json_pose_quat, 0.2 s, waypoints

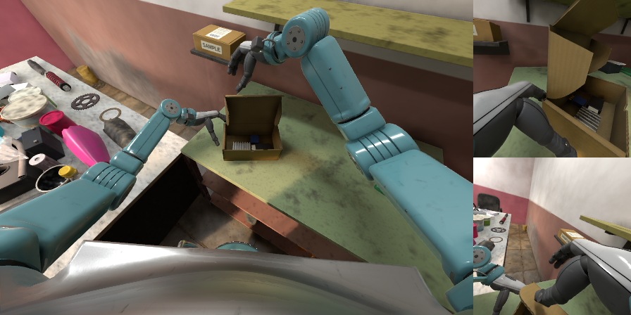R 603 42 1065, -3 48 -88, 92 36 17, 59, tips 15 10 125, 21 84 125, 4 84 125. L 571 83 849, -30 -64 -71, -90 43 0, 96, tips 15 12 123, 21 -101 126, 4 -106 125. Base. Head 4 57. Camera 142 5 1339, 54 4 -84, 7 -100 0
{"right": {"position": [0.603, 0.042, 1.065], "rotation": [0.148, -0.530, -0.811, -0.199], "gripper": 0.059, "thumb": [0.015, 0.010, 0.125], "index": [0.021, 0.084, 0.125], "middle": [0.004, 0.084, 0.125]}, "left": {"position": [0.571, 0.083, 0.849], "rotation": [0.322, 0.493, -0.782, 0.205], "gripper": 0.096, "thumb": [0.015, 0.012, 0.123], "index": [0.021, -0.101, 0.126], "middle": [0.004, -0.106, 0.125]}, "base": [0.000, 0.000, 0.000], "head": [0.070, 0.998]}

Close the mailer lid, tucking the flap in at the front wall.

{"right": {"position": [0.608, 0.042, 1.062], "rotation": [0.149, -0.534, -0.809, -0.195], "thumb": [0.015, 0.009, 0.125], "middle": [0.004, 0.083, 0.125]}, "left": {"rotation": [0.321, 0.494, -0.781, 0.205], "index": [0.021, -0.106, 0.124]}}
